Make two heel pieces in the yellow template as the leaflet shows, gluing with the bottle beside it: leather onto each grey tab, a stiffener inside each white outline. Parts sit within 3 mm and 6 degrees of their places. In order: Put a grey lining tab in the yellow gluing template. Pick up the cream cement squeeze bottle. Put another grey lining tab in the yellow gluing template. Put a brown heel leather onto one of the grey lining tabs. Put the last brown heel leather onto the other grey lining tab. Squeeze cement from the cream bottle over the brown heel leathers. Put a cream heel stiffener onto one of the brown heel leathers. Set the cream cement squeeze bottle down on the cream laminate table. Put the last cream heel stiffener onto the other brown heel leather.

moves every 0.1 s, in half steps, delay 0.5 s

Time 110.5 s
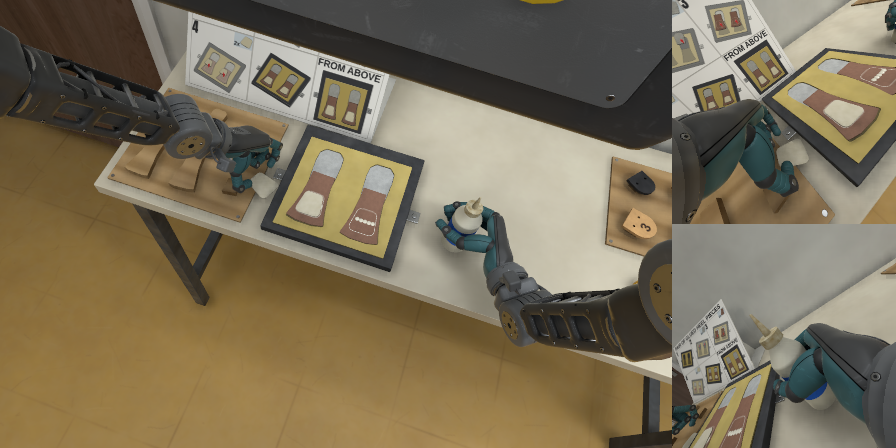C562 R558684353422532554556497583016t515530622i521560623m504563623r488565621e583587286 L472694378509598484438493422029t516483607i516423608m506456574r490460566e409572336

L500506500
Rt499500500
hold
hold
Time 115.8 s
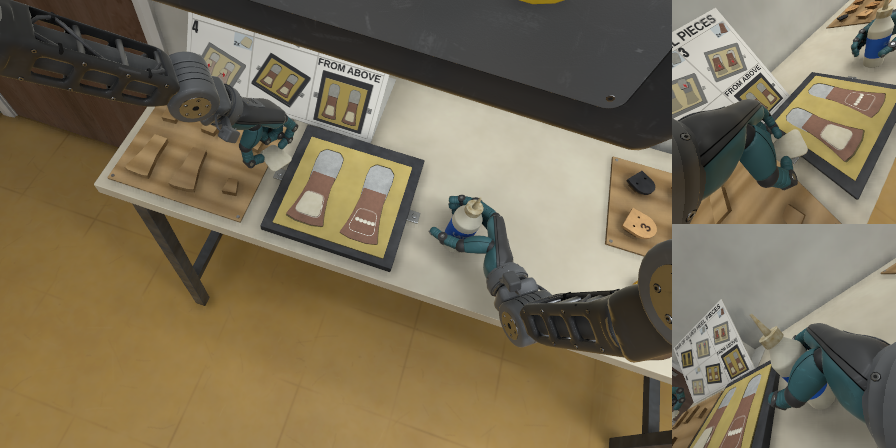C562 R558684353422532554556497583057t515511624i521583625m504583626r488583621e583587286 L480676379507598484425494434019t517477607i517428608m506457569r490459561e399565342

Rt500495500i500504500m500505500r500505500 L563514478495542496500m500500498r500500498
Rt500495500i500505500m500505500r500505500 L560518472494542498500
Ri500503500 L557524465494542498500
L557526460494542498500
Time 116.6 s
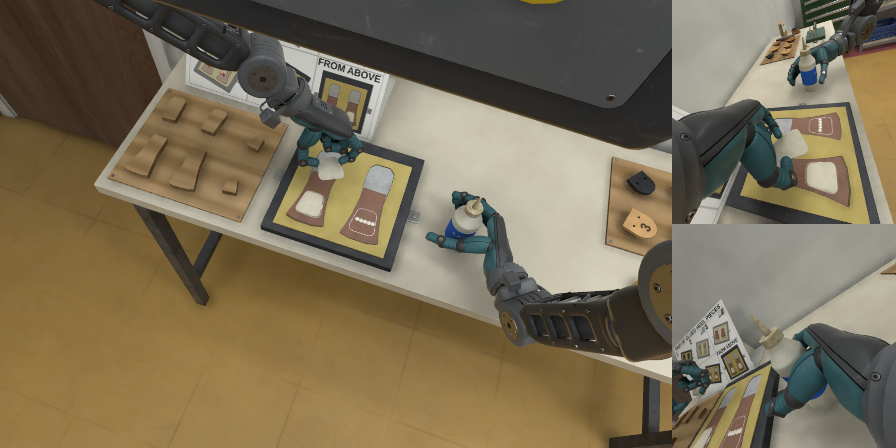C562 R558684353422532554556497583082t514498624i521596626m504595625r488596621e583587286 L507678373499597476401496490020t517477607i517429608m506456566r490459558e417570387

L531526461496526500500
L518522471496518500500t500498499i500503499
L509516484m500500501r500500501
L504510495
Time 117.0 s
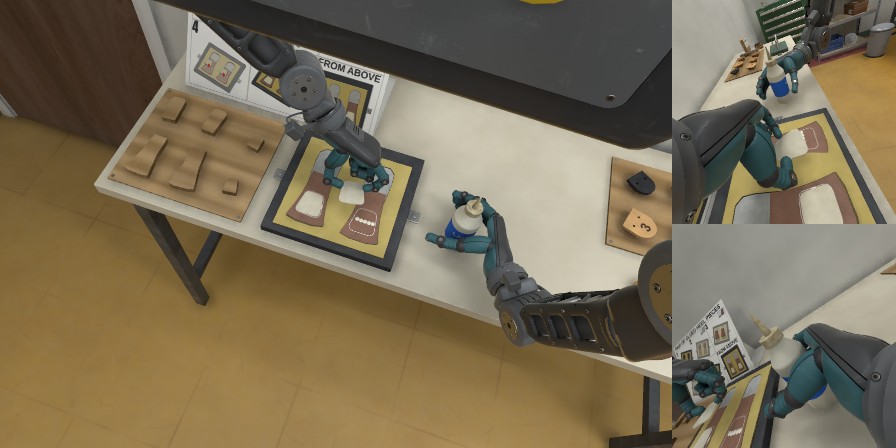C562 R558684353422532554556497583083t514498624i521596626m504596625r488597621e583587285 L517684364492596474402497518020t517477607i517429608m506456566r490459558e440572401

hold
hold
L500500500
hold
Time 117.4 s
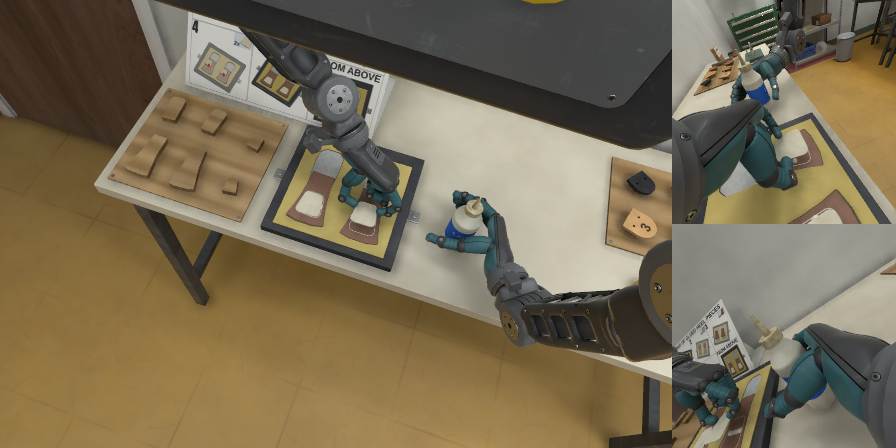C562 R558684353422532554556497583083t514498624i521596626m504596625r488597621e583587286 L522689358489596473405498532020t517477607i517429608m506456566r490459559e449575399

hold
L500502500503500499500
L500506500506500496500
L500512500510500496500
L498516499513500494500
L500516500513500494500e498508488
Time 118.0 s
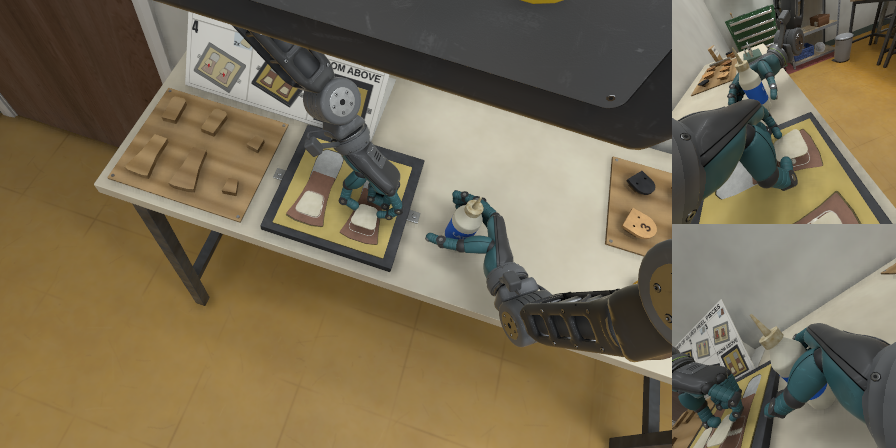C562 R558684353422532554556497583083t514498624i521596626m504596625r488597621e583587286 L522689358489596473405498532020t517477607i517429608m506456567r490459559e449576398

L500516500510500496500e489514478
L498514499e492510482
L500508500503500499500
hold
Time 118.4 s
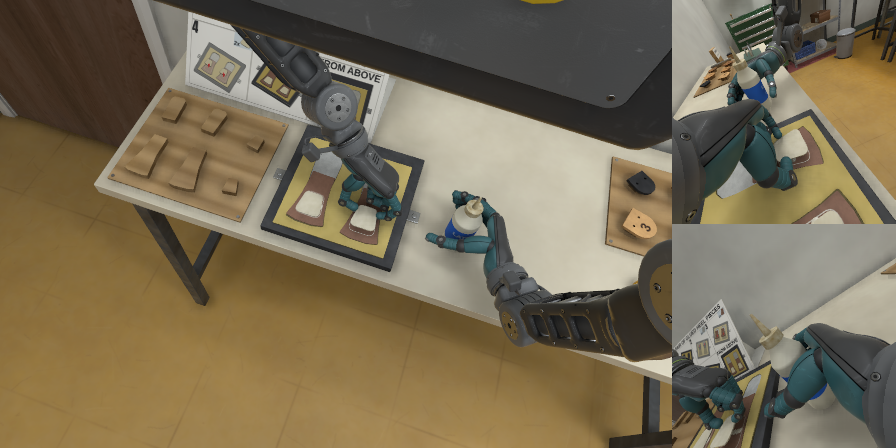C562 R558684353422532554556497583083t514498624i521596626m504596625r488597621e583587286 L522691358491597477405498532020t517477607i517429608m506456567r490459559e450576398

hold
hold
hold
hold
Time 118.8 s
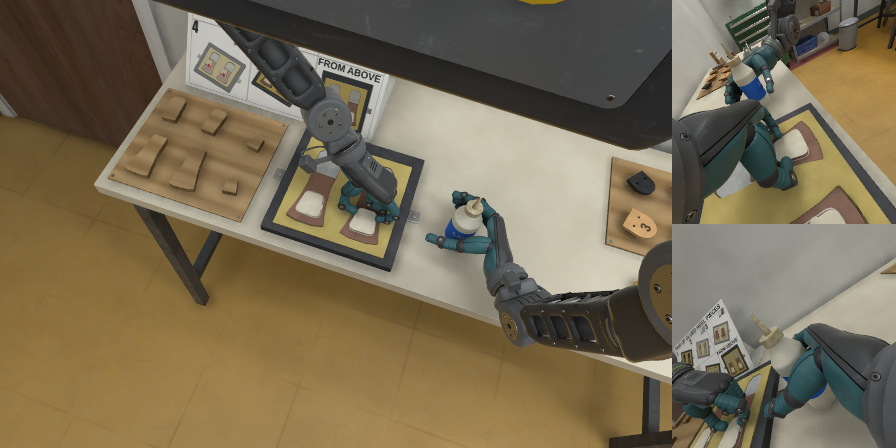C562 R558684353422532554556497583083t514498624i521596626m504596625r488597621e583587286 L522694358493598483405499532020t517477607i517429608m506456567r490459559e449578395

L500502500t500499500i500501500
Lt500501500i500501500
Lt500502500i500498500
Lt499504500i499496500
Lm500500502r500500501
Lt500502500m500501504r500501504
Li500499500m500501505r500501505
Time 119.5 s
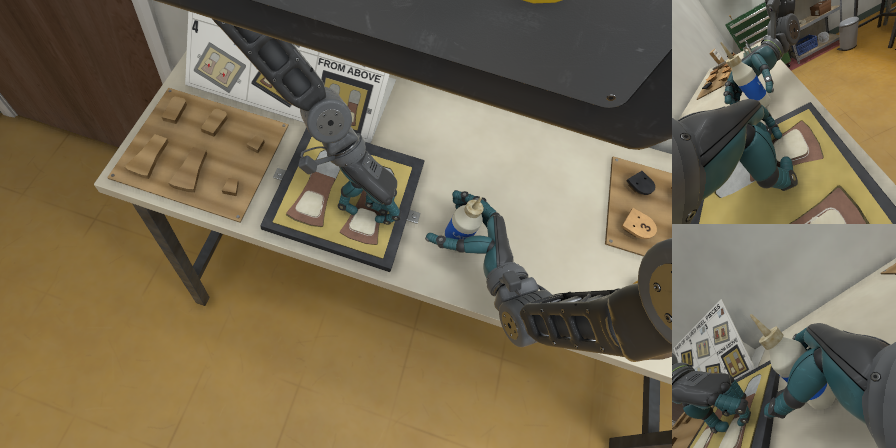C562 R558684353422532554556497583083t514498624i521596626m504596625r488597621e583587286 L522694358493598484405499532020t516477607i517429608m506456567r490459559e449578395

Lm500500505r500501505
hold
hold
R509498493t501497500i500503500m500503500r500503500 L501490498m500500501
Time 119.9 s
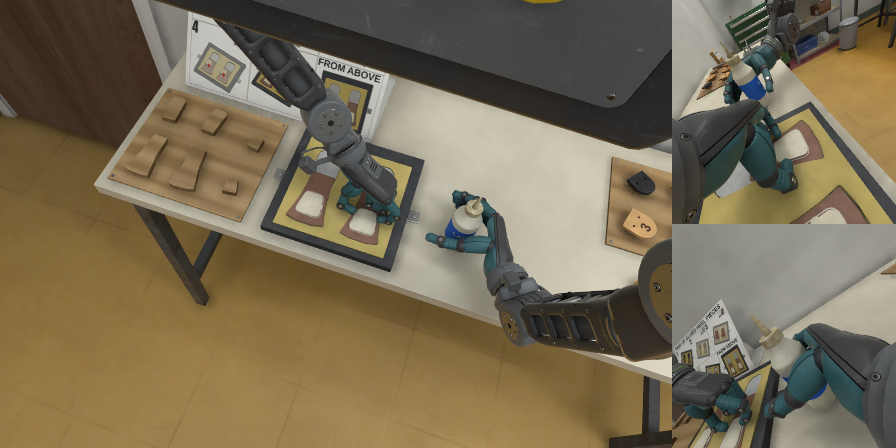C562 R558684353422532554556497583083t514498624i521596626m504596625r488597621e583587286 L522694358493598484405499532025t516481607i516426608m506456568r490459560e450578395

R521496485t501494500i500506500m500506500r500506500 L501478498
R536494474 L498458499
R545492468t500495499i500504499m500505500r500505500 L494442500501500496500t500503500i500497499
R550488466i500503499m500504500r500503500 L484430498503498488500
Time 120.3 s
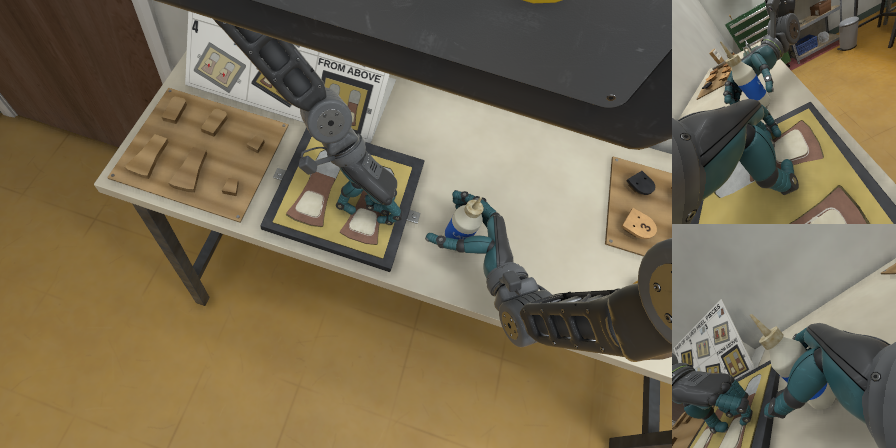C562 R558684353422532554556497583083t514498624i521596626m504596625r488597621e583587286 L522694358493598484405499532026t516481607i516425608m506456573r490460565e450578395

R549486463t500496499i500504499m500504500r500504500 L470426494504496478500t499505503i499495504
R549486463m500503500 L456424491506494468500i499497504
R548486465 L448426490507494462500t499504504i499496506
R551486464 L444430489505494459500t499503504i499497504
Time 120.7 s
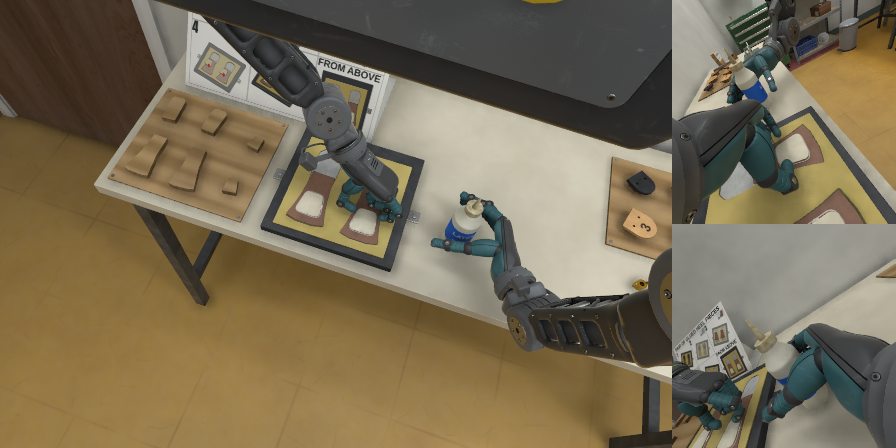C562 R563683349422532554556497583095t515492624i521602625m504601625r488602621e586585283 L522688358493598484405499532026t516481607i516425608m506456574r490460566e441577394

R551486464 L446438489506494457500t500503505i500495507
R551486464 L446458489508494458500t500505507i500496506
R548488465 L444478489508494458500i500497505
R542492471 L444494489507494460500t500505508i500497506
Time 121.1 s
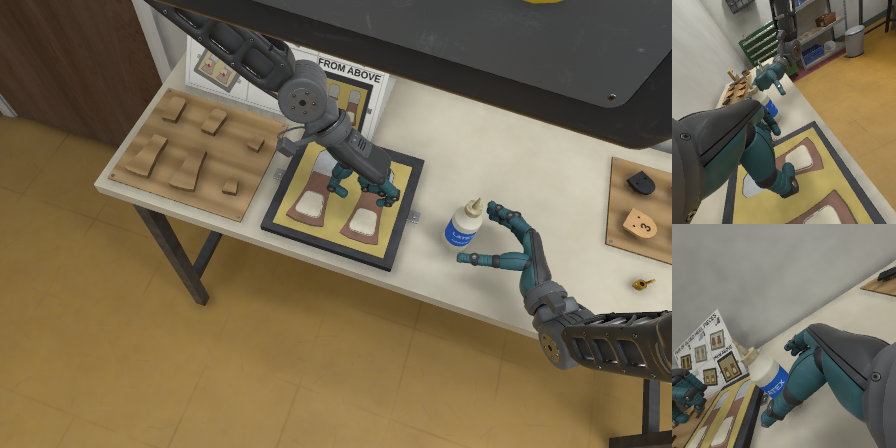C562 R573680343422532554556497583096t515488623i521606624m504606626r488607621e592582278 L516674357510599488405513529033t516486609i515420611m506456574r490460566e420571390

R530496480 L446502489507494462500i500497505
R514498491 L456504491506494468500t500504505i500496504
L468502494503496475500t500504503i500496502
L484502496501498486500t500505501i500496501
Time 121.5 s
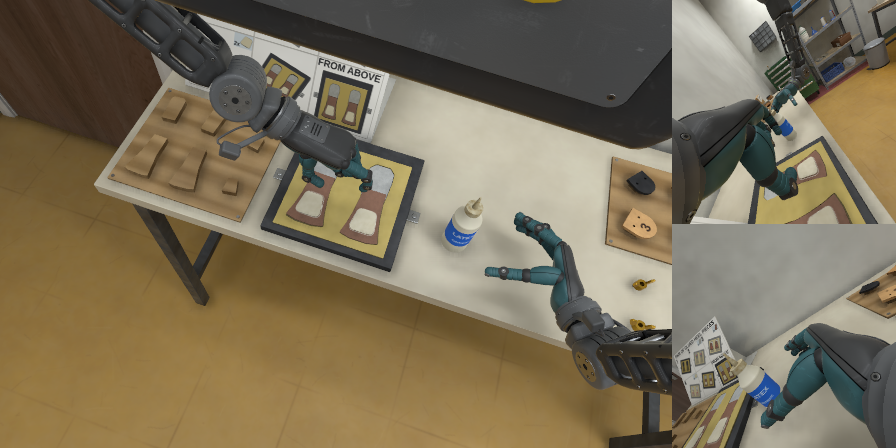C562 R583677335422532554556497583096t515488623i521606624m504606626r488607621e597580275 L506663355537593494411537527042t515491616i515414619m506456574r490460566e409563389

R500500500 Lt501504500i501497500
Lt500505500i501496500
hold
Li500498500
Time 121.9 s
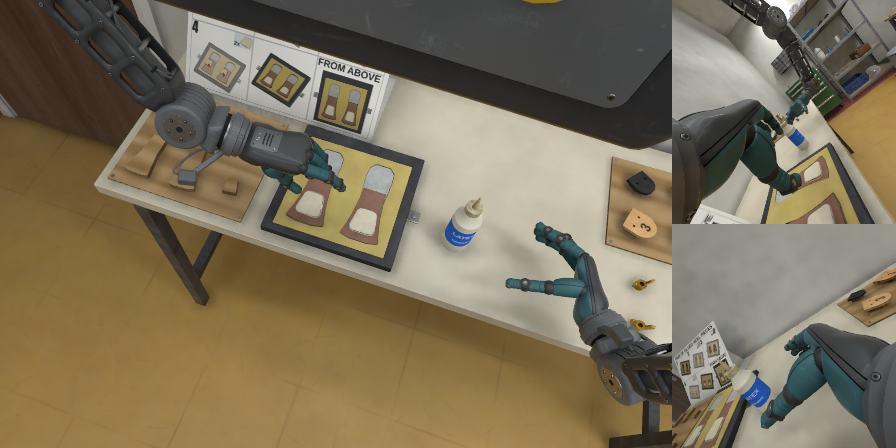C562 R588677332422532554556497583096t515488623i521606624m504606626r488607621e599579275 L498662353559581500422557526049t515497624i515409625m506456574r490460566e407563386

Lt500501500
hold
hold
L502500501499502504500
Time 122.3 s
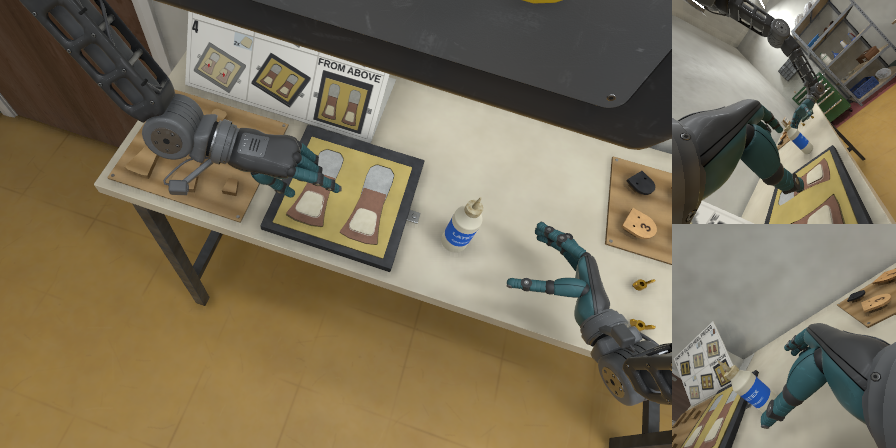C562 R588676332422532554556497583096t515488623i521606624m504606626r488607621e599579275 L497662353562578500424560526058t515503624i515403625m506456574r490460566e407564385

L505500504494504509500
L512500509489506517500
L517500511482508523500
L521504513479510526500
L523510513478510528500
L523518513479510531500
L523524513479510532500
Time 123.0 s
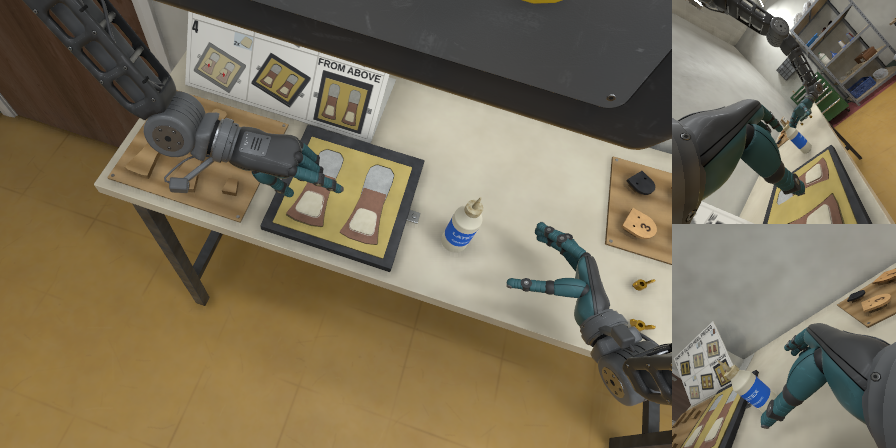C562 R588677332422532554556497583096t515488623i521606624m504606626r488607621e599579275 L497662353559581497422558526060t515504625i515403625m506456574r490460566e407562388

L523530513479510532500
L523534513477510532500
L523536513477512532500
L522538515479512531500
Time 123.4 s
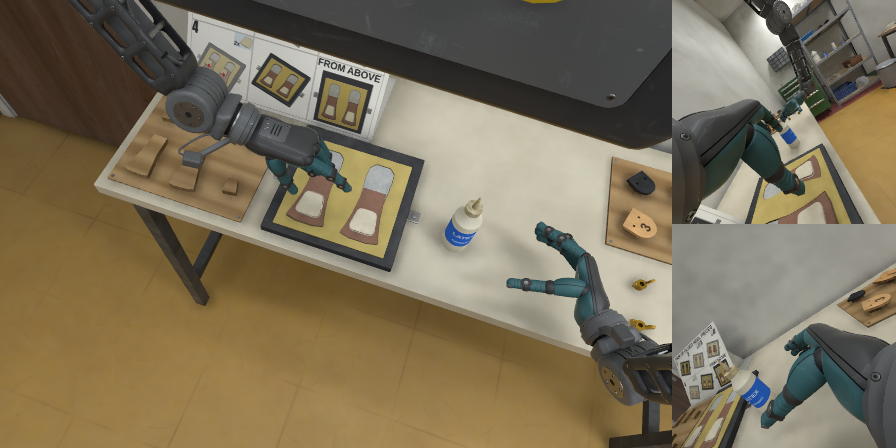C562 R588677332422532554556497583096t515488623i521606624m504606626r488607621e598579275 L500664355543589482414546524060t515504625i515403625m506456574r490460566e414561397

L522538515479512531500
L521538513479510532500e625502522
L525538514479510532500e609510502
L523538513479510531500e584520484
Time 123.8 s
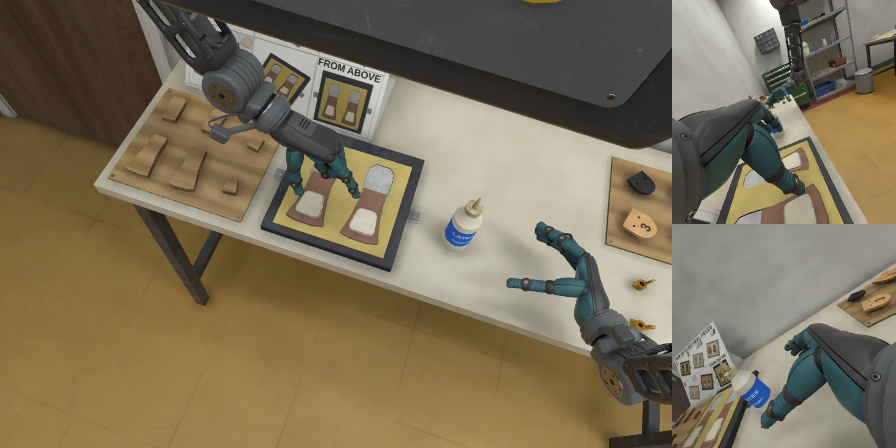C562 R588677332422532554556497583096t515488623i521606624m504606626r488607621e598579275 L504670357521591466408530524060t515504625i515403625m506456574r490460566e432561409

L516538509481508525500e564528474
L510536506487506521500e545530468
L507532503493504512500e524528471
L504526500e510524474
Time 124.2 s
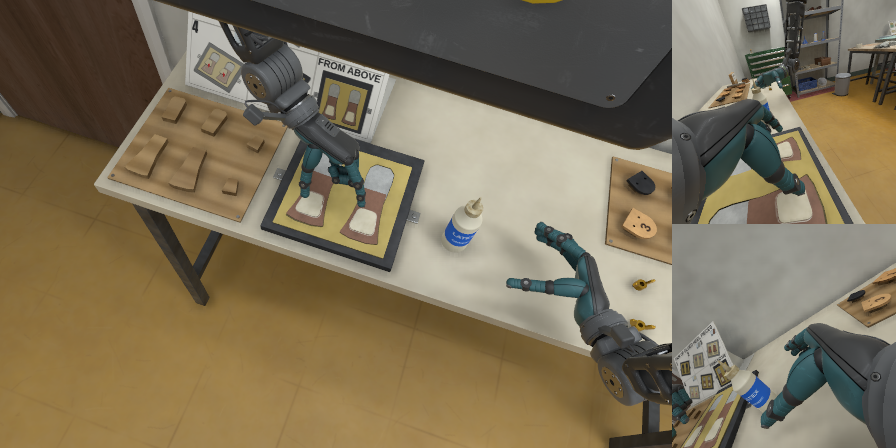C562 R588676332422532554556497583096t515488623i521606624m504606626r488607621e599579275 L507678360499587451405514527060t515504625i515403625m506456574r490460566e456561415

L500520500e499518480
L498512499
hold
hold
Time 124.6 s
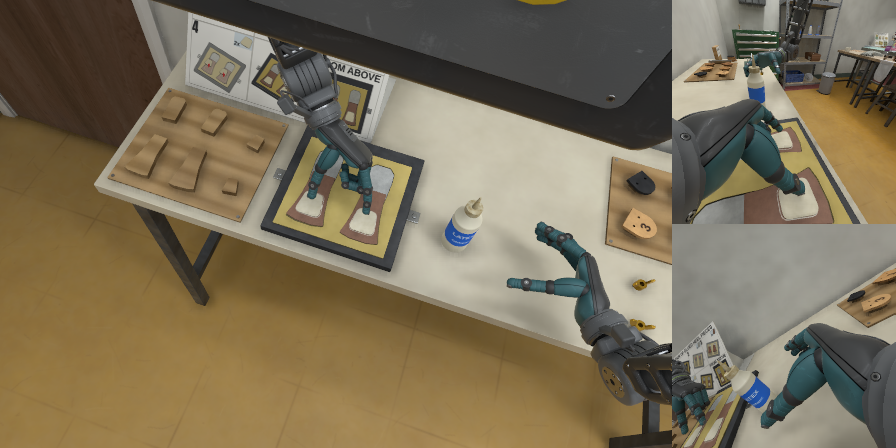C562 R588676332422532554556497583096t515488623i521606624m504606626r488607621e599579274 L510685361483580442405503532060t515504625i515403625m506456574r490460566e466567409

hold
L499502502
L500504500
L500506500
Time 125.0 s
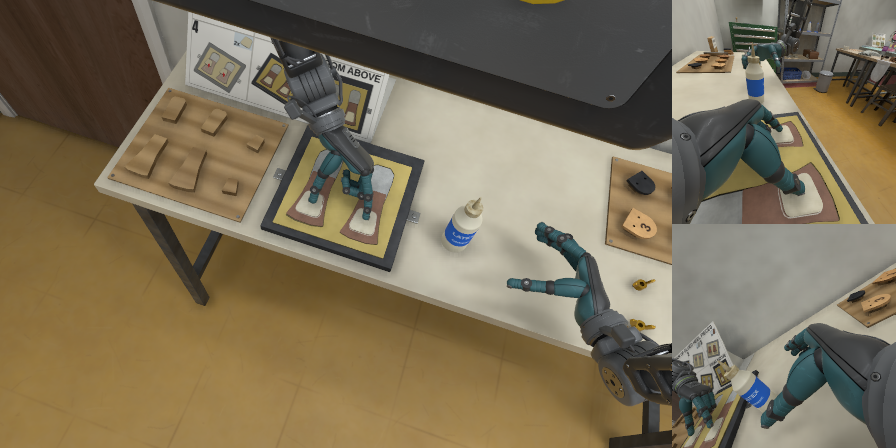C562 R588676332422532554556497583096t515488623i521606624m504606626r488607621e599579275 L510688361482579442405502532060t515504625i515403625m506456574r490460566e466570406

hold
hold
Lt499500500
hold
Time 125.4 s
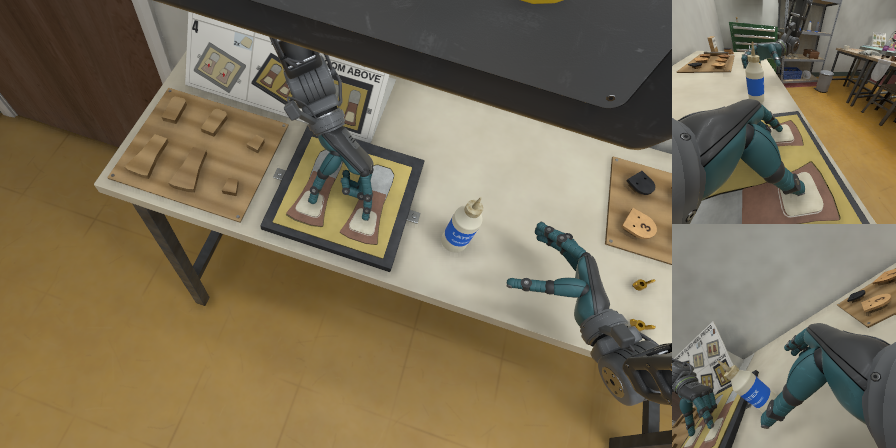C562 R588677332422532554556497583096t515488623i521606624m504606626r488607621e599579274 L510689361482579442405502532060t515504625i515403625m506456574r490460566e466570406

hold
L500502500t498500500
L500504500
L500506500
hold
Lt496499499
L497504497
Lt495499499
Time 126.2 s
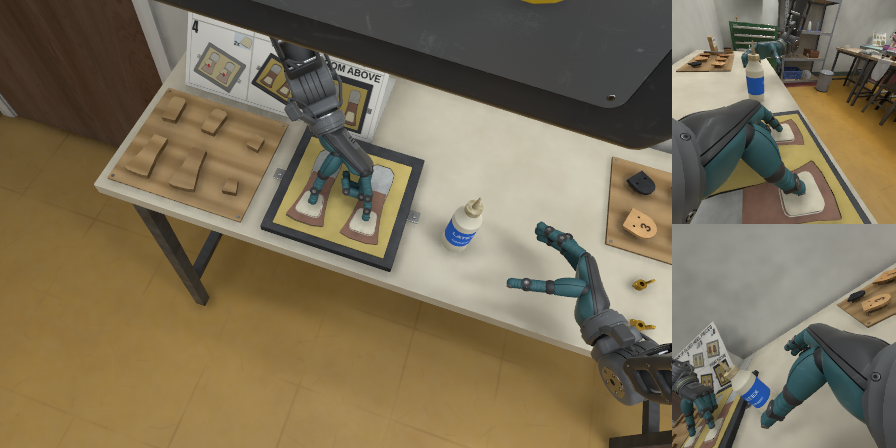C562 R588677332422532554556497583096t515488623i521606624m504606626r488607621e599579275 L510689361482579442405502532060t516504625i515403625m506456574r490460566e466570405

L497506497
Lt494498500
hold
Lt493497501
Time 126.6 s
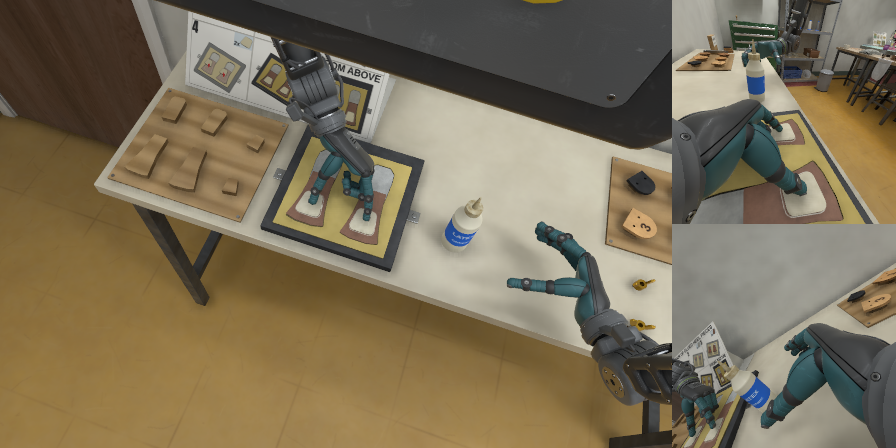C562 R588677332422532554556497583096t515488623i521606624m504606626r488607621e599579275 L510690362481579442405501532061t517505624i515403625m506456574r490460566e467570405

hold
Lt492497501
hold
Lt491497500
L496506499
hold
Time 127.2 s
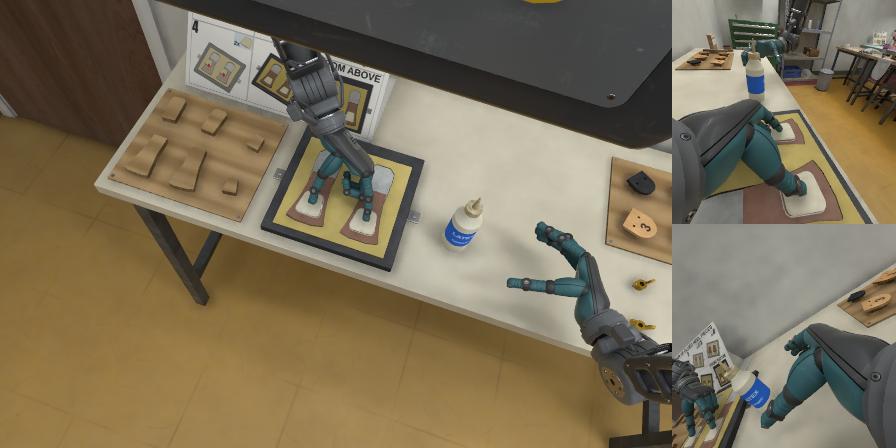C562 R588677332422532554556497583096t515488623i521606624m504606626r488607621e599579275 L510690361481579442405501532061t517505624i515403625m506456574r490460566e467570405

L496502499t491497499
L496494499
L498478499t491496499e474488518
L499458502e464476531
L493442502500496494500t501503500i500497500e445464541
L483432500504494491500t506506501e422460540
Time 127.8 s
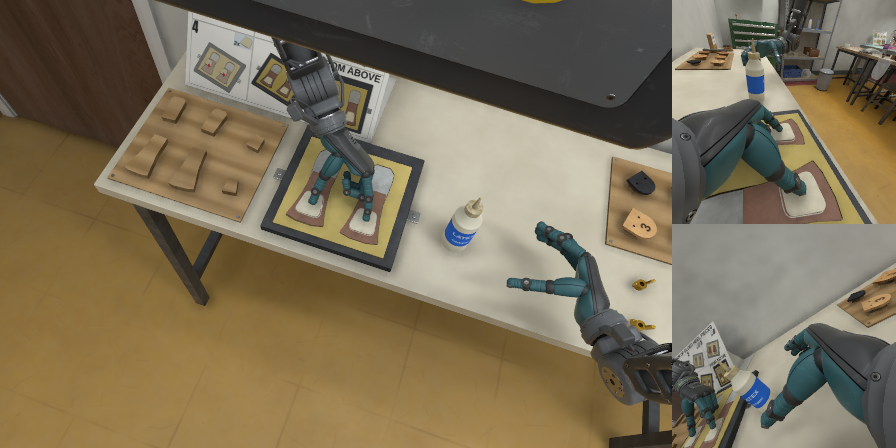C562 R588677332422532554556497583096t515488623i521606624m504606626r488607621e599579275 L510689361481579442405501532060t517505625i515403625m506456574r490460566e467570405

L469430496507490483500t507508500i500495499e392462528
L459428495511488477500e366462511
L449428493513484473500t502505499i500495499
L447428494516482472500
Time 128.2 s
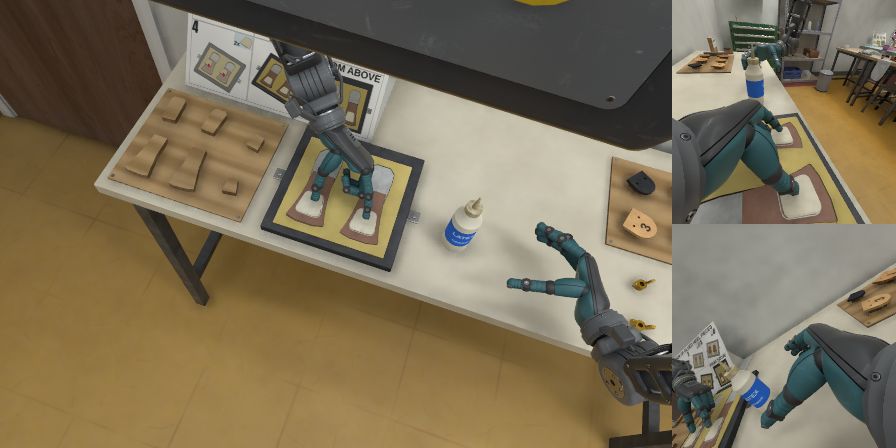C562 R588676332422532554556497583096t515488623i521606624m504606626r488607621e599579274 L510684361482580442405502532057t508501624i515402625m506456574r490460566e461566411

L447434494516482472500
L447442494516484472500
L454458492512486475500
L464474494510490480500
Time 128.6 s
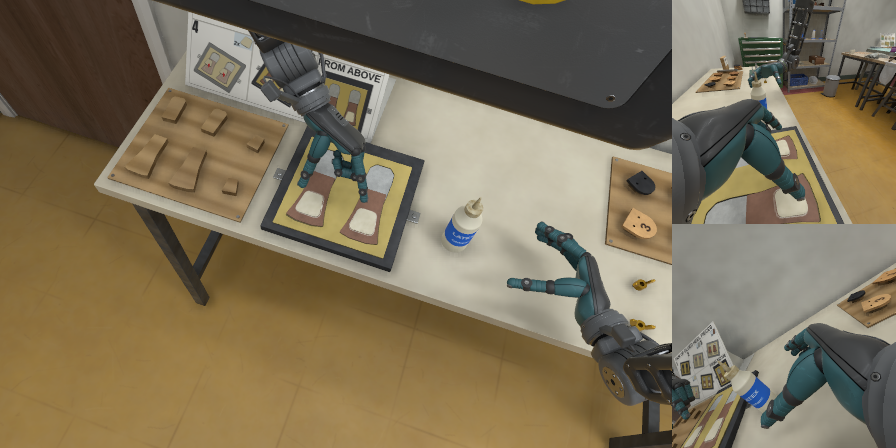C562 R588676332422532554556497583096t515488623i521606624m504606626r488607621e599579274 L504670361496585447404512526068t514509624i515397624m506456574r490460566e436558414

L479490498505494487500
L492498499502496494500
L498500499
hold
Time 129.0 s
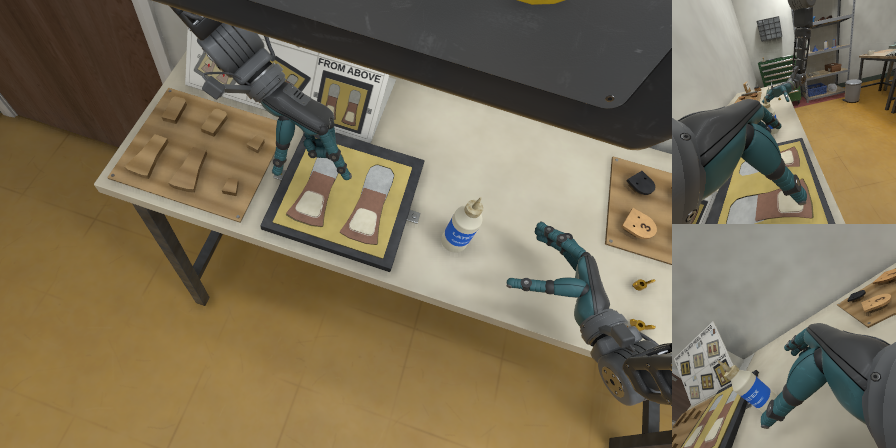C562 R588676332422532554556497583096t515488623i521606624m504606626r488607621e599579274 L496658360516589456405525518071t515512623i515396624m506456574r490460566e414553405

hold
hold
hold
hold
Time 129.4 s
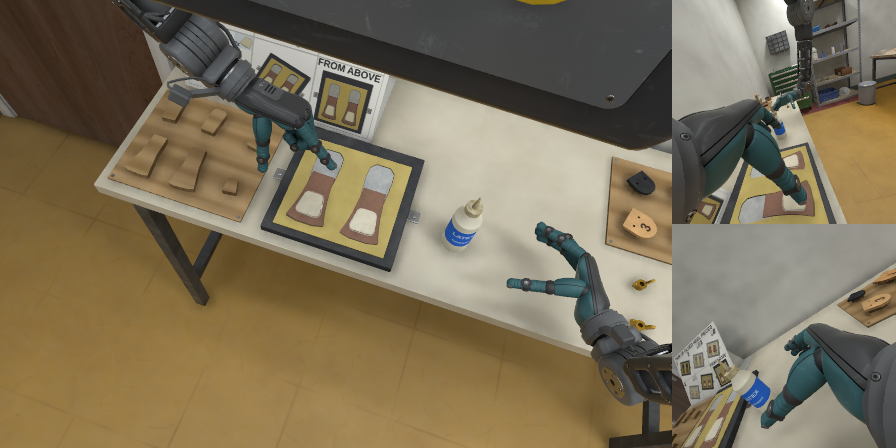C562 R588676332422532554556497583096t515488623i521606624m504606626r488607621e599579274 L491655360526589462407534514071t515512623i515396624m506456574r490460566e404551396

hold
hold
hold
hold
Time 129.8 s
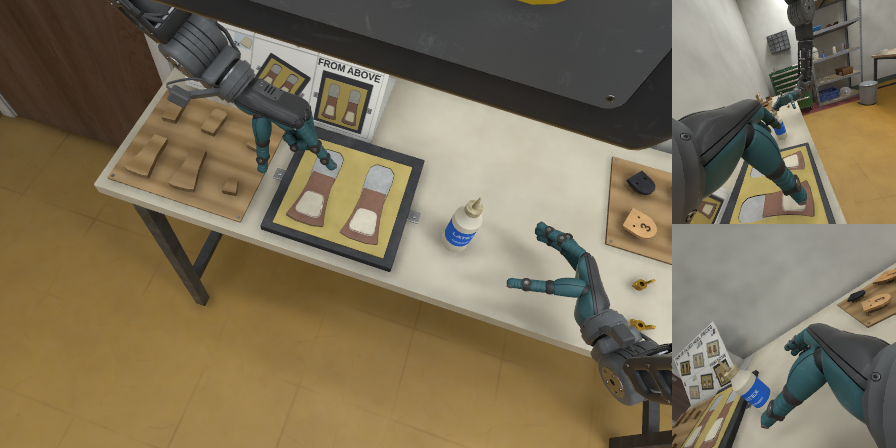C562 R588676332422532554556497583096t515488623i521606624m504606626r488607621e599579274 L491655360526589462407534514071t515512623i515396624m506456574r490460566e404551396

hold
hold
hold
hold
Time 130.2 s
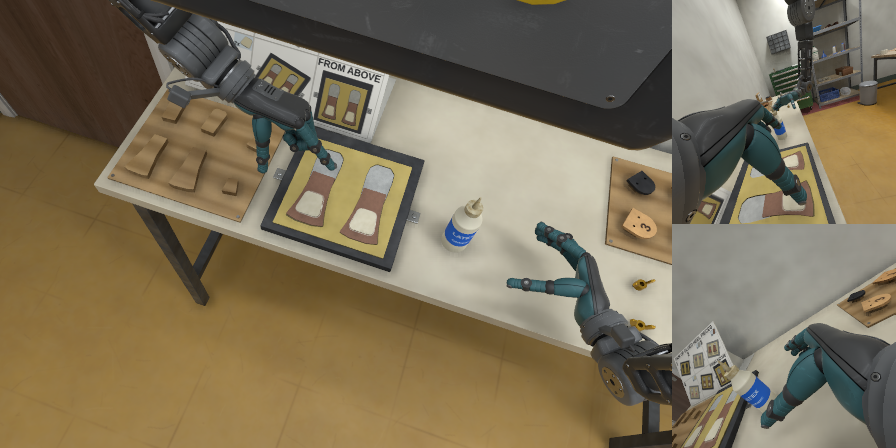C562 R588676332422532554556497583096t515488623i521606624m504606626r488607621e599579274 L491655359526589462407534514071t515512623i515396624m506456574r490460566e404551396

done
